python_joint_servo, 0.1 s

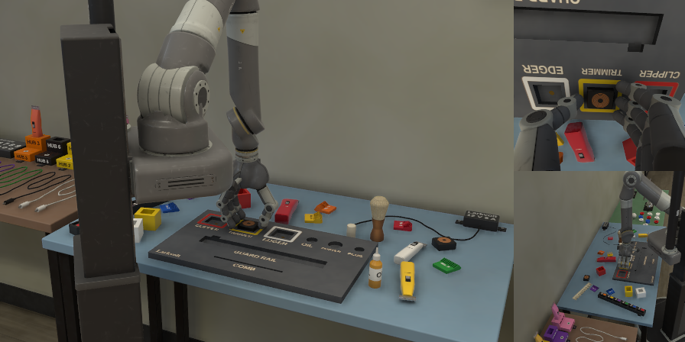R joints -52 42 -3 137 -26 -5 -60, 288 265 42, 4 5 -100, -74 67 0, 56, tips 0 -40 176, 30 37 178, 0 39 178, -30 37 178. Torso joints 865. Base. Camera -130 -1240 732, 26 90 -33, 96 -28 0
arm.servo_j([-0.909, 0.737, -0.048, 2.399, -0.445, -0.079, -1.046])
arm.gripper.move(0.056)
arm.move_thumb(0.000, -0.040, 0.176)
arm.move_index(0.030, 0.037, 0.178)
arm.move_middle(0.000, 0.039, 0.178)
arm.move_ring(-0.030, 0.037, 0.178)
torso.move(0.865)
base.move(0.000, 0.000, 0.000)

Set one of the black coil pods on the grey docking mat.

arm.servo_j([-0.905, 0.721, -0.044, 2.406, -0.449, -0.069, -1.048])
arm.move_thumb(0.000, -0.041, 0.176)
arm.move_index(0.030, 0.042, 0.179)
arm.move_ring(-0.030, 0.039, 0.178)
